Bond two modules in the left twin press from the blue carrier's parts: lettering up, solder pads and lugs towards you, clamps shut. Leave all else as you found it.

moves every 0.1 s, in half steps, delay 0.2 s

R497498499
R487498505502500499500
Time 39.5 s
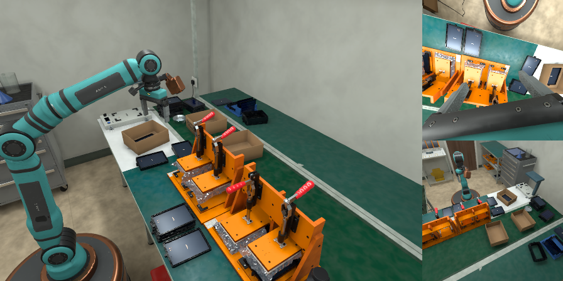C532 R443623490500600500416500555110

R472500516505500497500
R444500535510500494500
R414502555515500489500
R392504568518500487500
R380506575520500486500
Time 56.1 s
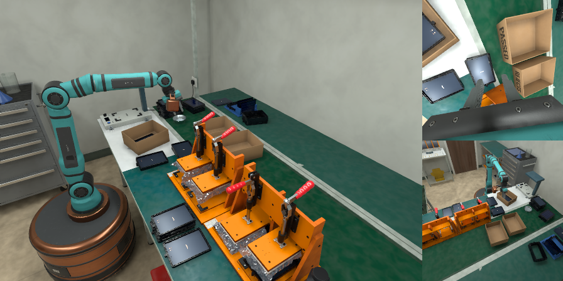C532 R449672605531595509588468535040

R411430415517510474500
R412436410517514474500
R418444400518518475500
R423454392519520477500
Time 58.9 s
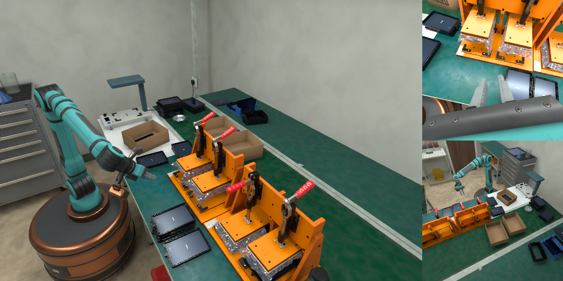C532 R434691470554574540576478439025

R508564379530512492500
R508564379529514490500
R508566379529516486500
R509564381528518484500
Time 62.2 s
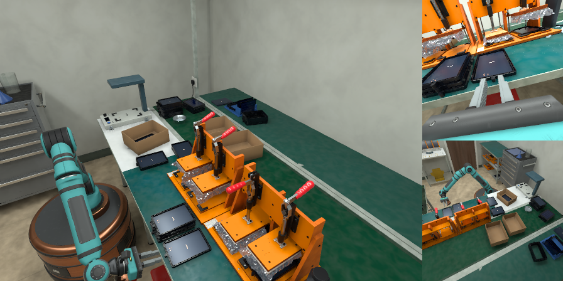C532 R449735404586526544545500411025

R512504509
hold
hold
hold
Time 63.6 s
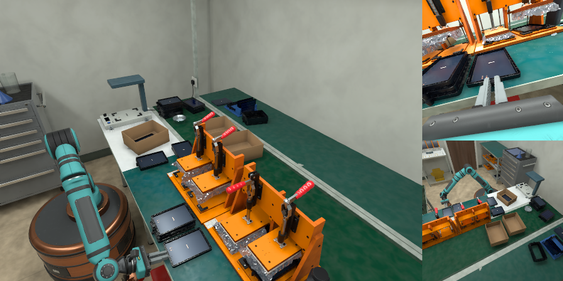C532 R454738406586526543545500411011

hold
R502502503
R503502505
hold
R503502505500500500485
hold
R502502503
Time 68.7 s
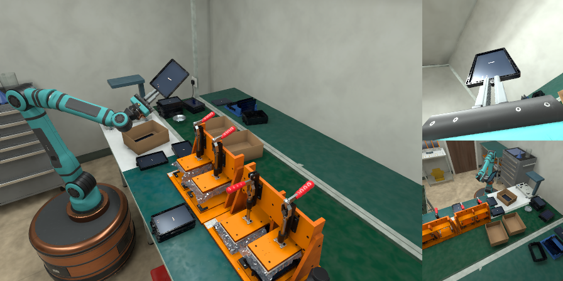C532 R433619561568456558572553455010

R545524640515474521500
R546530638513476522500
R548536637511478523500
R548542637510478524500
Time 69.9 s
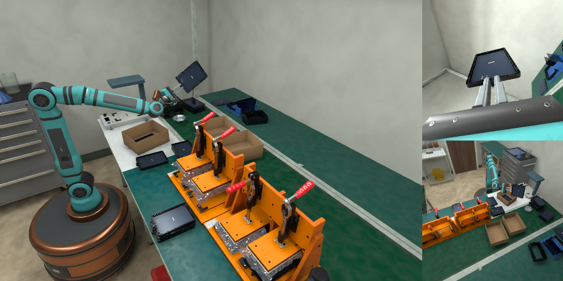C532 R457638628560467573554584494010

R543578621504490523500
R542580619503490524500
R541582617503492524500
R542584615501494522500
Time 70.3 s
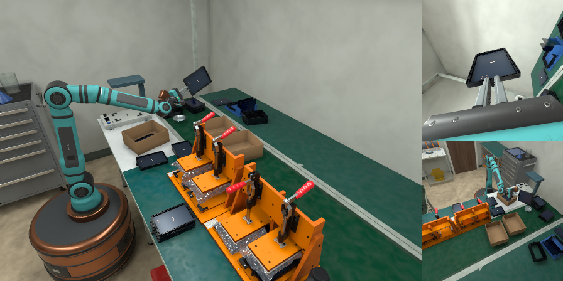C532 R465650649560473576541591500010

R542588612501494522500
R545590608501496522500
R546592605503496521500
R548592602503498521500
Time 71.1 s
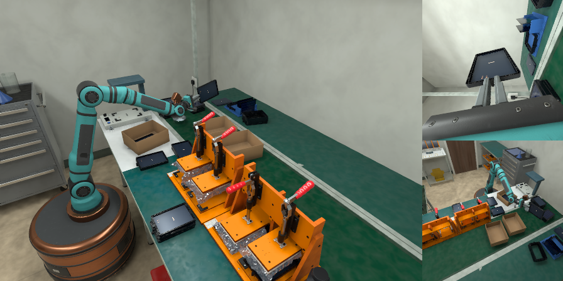C532 R481680685561488578515599504010

R572598579504502519500
R576596571506504518500
R580594562505506516500
R578582549505506513500
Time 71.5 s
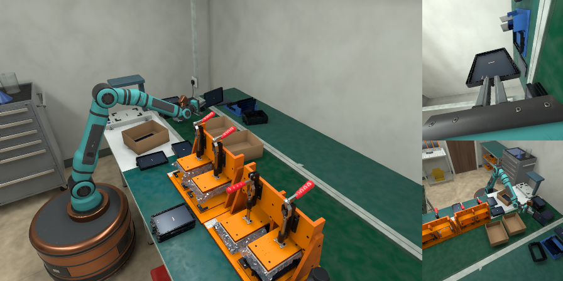C532 R492697700563494578504600505010

R495482499508496498500
hold
hold
hold
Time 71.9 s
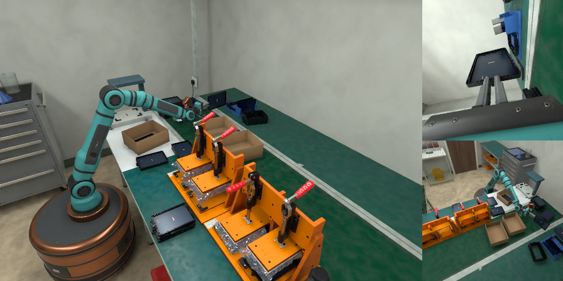C532 R497703704564496577500600506010

hold
R493484492497502502500
R488470484493506504500
R481450460485508511500
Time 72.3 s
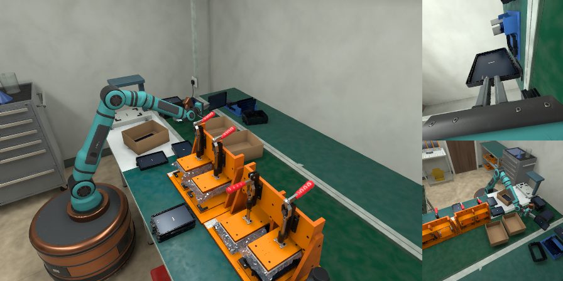C532 R497704705564497577500600505010

R478442434479512515500
R482458402475512517500
R490480381477514516500
R497500368479512515500
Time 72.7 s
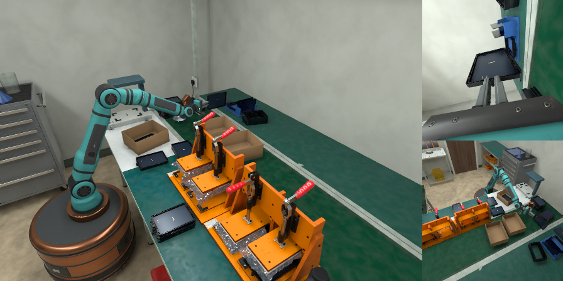C532 R495698700567505574494600498010

R498506367479512515500
R504508380484510512500
R509508397489508509500
R514506425
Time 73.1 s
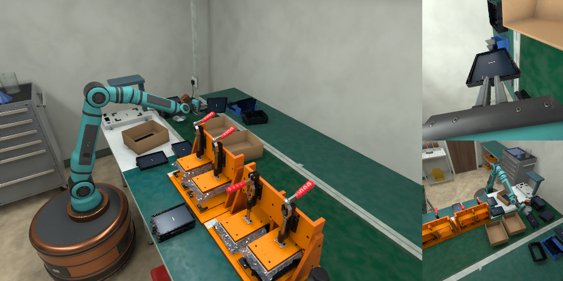C532 R494697680570521568485598486010

R516504444497502502500
R514498457
R514496461
R514494461
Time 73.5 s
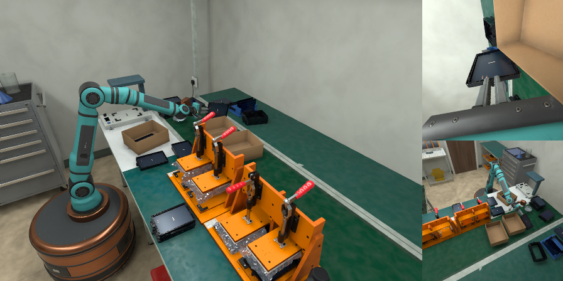C532 R495698665571527564480596481010

R514494464
R513496467
R511496471
R507496480
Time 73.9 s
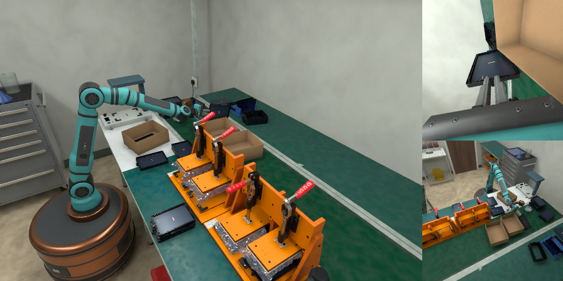C532 R498698659571528564480596481010

R504496486
hold
hold
hold
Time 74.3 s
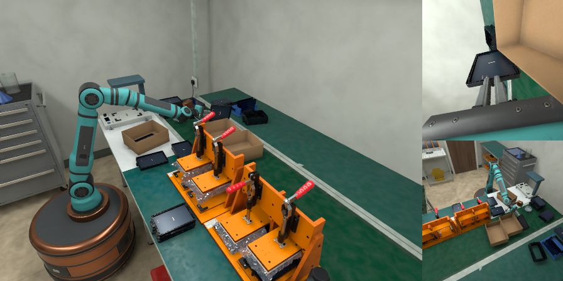C532 R500698655571528564480596481010

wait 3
R499496498
hold
hold
R492494514
R487492533
R479494568505500497500
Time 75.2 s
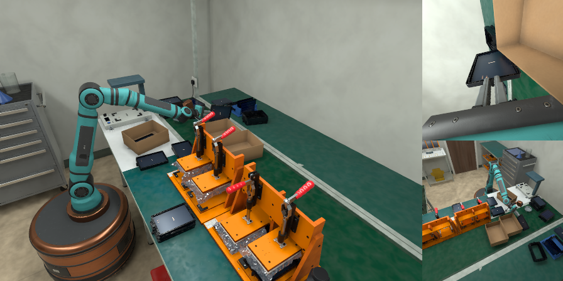C532 R500698655571528564480596481010

R476500598509498495500
R480510621514498492500
R484516630517496493500
R487520633518496492500
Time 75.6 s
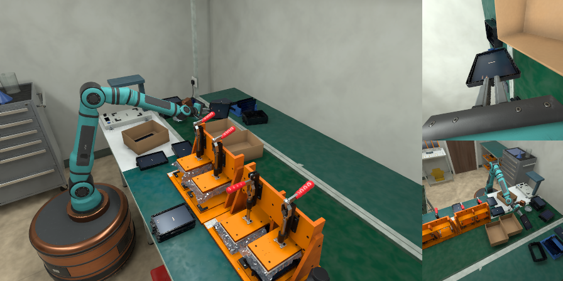C532 R497698666572525565481597483010

R490520633520496491500
R501524632521496488500
R516532625522496490500
R538540608522496490500
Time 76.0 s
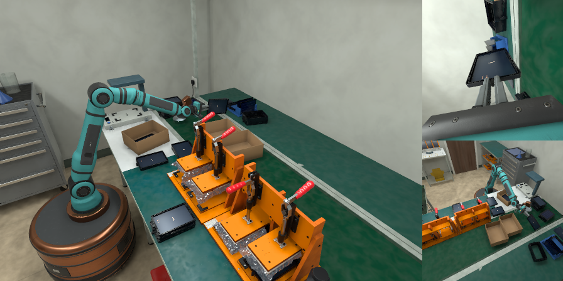C532 R496702689571515568486599493010

R556546588522496490500
R562544563517496490500
R560538543514496492500
R546526527510498494500
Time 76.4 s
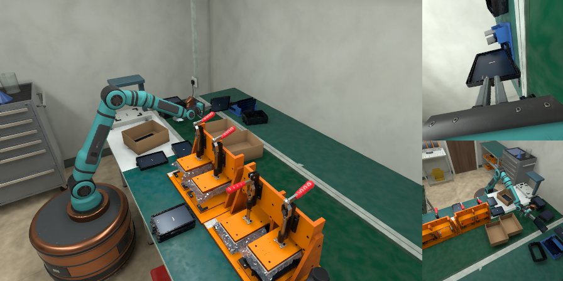C532 R503709706571503571491600504010

R533518517509498495500
R519508509
R512504505
hold
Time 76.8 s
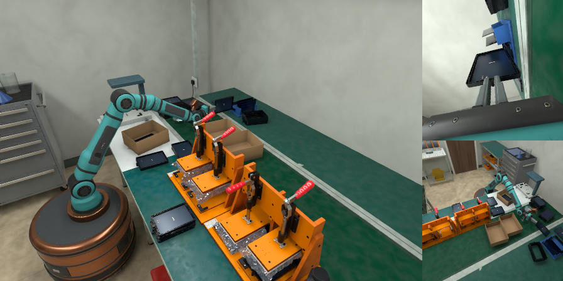C532 R510714711569497572495599510010

hold
hold
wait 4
R510498506
R522498515
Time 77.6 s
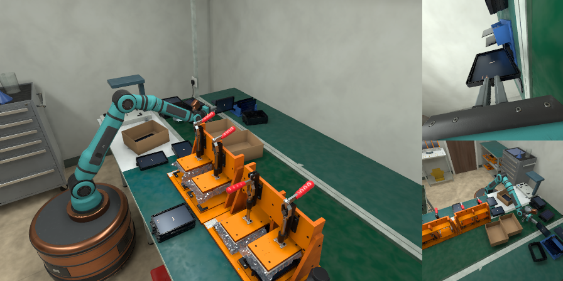C532 R511715712569496572495599510010

R535500521
R542500524502500499500
R540500516
R535502508
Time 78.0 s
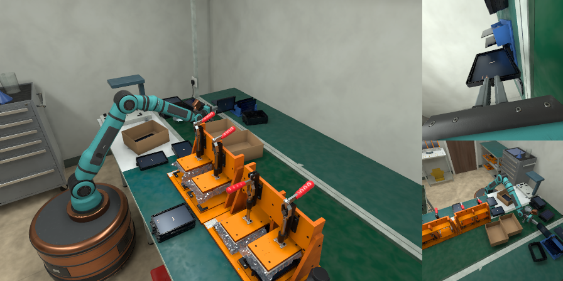C532 R515715714569496572495599510010

R524506497
R514510492
R505518493
R500522493
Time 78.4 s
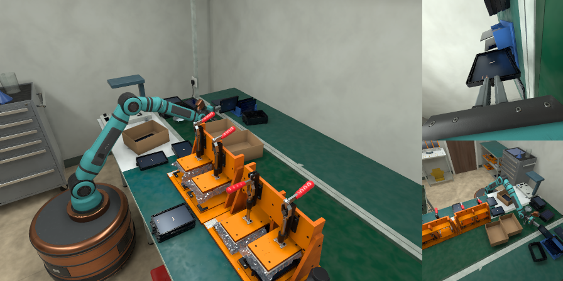C532 R521716716569496572495599511010

R493518492
R487510486
R480502482
R474496476
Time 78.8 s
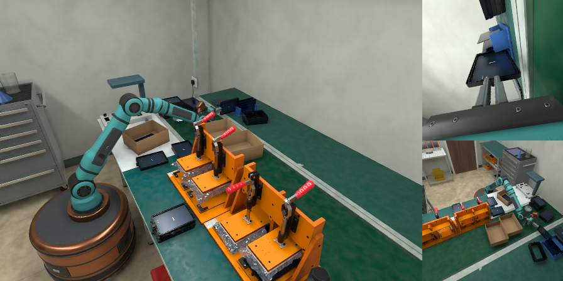C532 R521720715569496572495599511010

R467496471
R460498463
R455496459
R457496458
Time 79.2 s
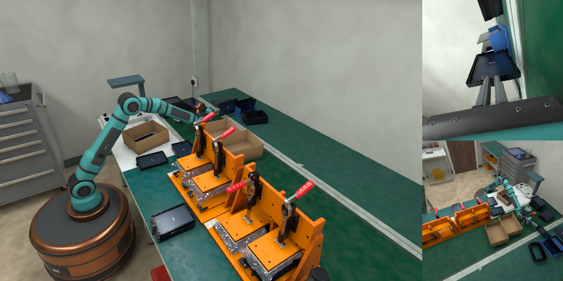C532 R518720712569495572495599511010

R463496464
R468496470
R476496479
R485496486
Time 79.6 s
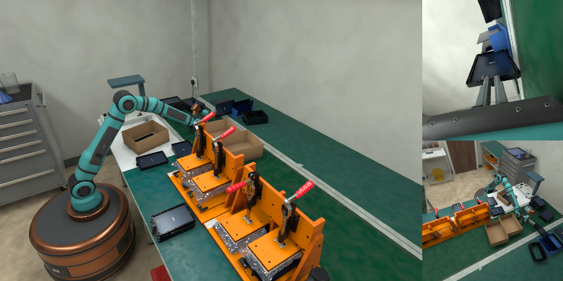C532 R511720706569496572495599511010

hold
hold
hold
hold
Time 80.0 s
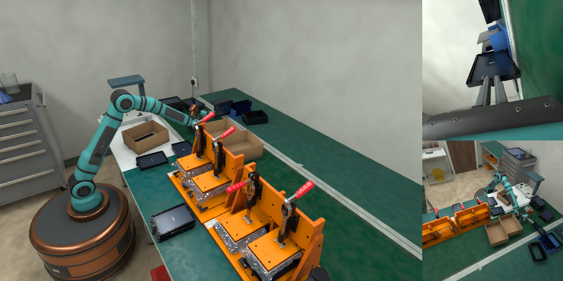C532 R508720704569496572495599511010

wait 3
R497484499
R499468503
R499448503
R498434504
R493418500
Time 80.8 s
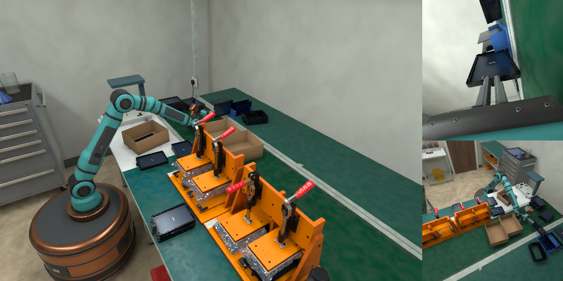C532 R508719704569496572495599511010

R483402494
R467388483
R451382468500498496500
R435392445495498491500
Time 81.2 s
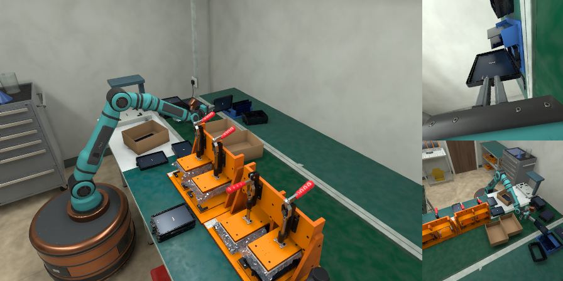C532 R507707704569496572495599511010

R427408420493496483500
R424422403491496480500
R425426396490496478500
R428426394491496477500
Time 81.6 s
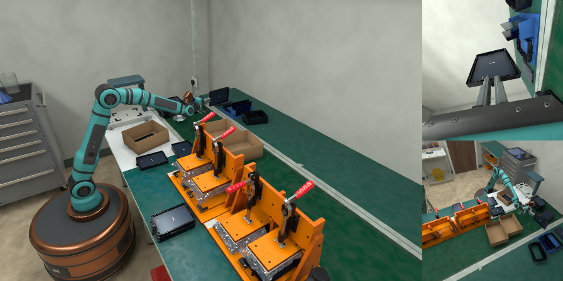C532 R498689697568495573499600508010

R432426392491498477500
R435426390493500476500
R439424388493500476500
R439422388494500474500
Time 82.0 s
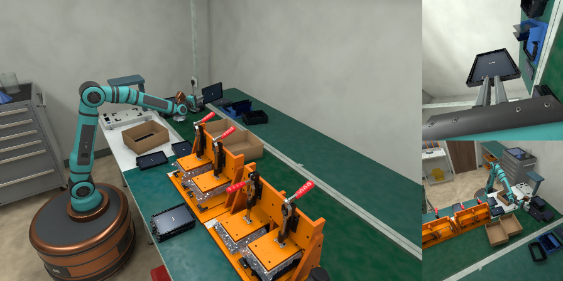C532 R486678679566491575511599503010

R442424386494502474500
R442424386494504474500
R444424385494504474500
R445424382495504473500
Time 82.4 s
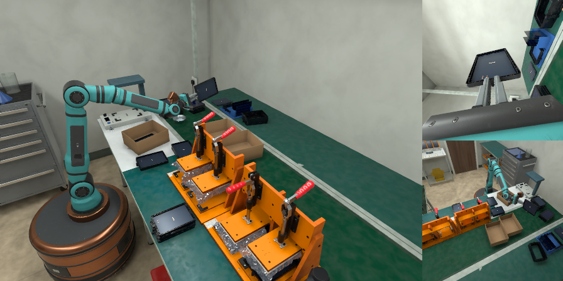C532 R476666661564485575525597498010

R445426382495506473500
R445428382494508471500
R445428382494508471500
R444430380493508472500
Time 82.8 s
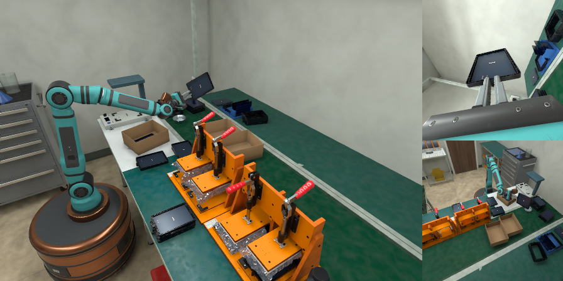C532 R466654641563478575539592494010

R444432380493510472500
R443434378492512470500
R443434378493512469500
R442438377491512468500
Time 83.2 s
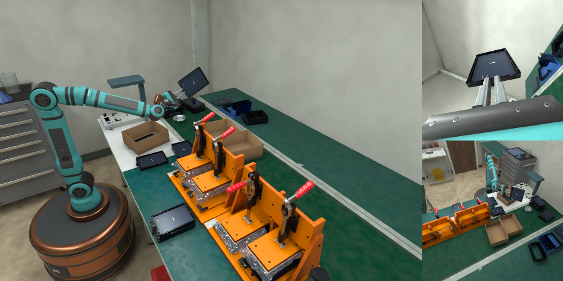C532 R457643622562471573553584488010

R442442377491514468500
R441444375491516468500
R442446374491518468500
R441452372488518468500
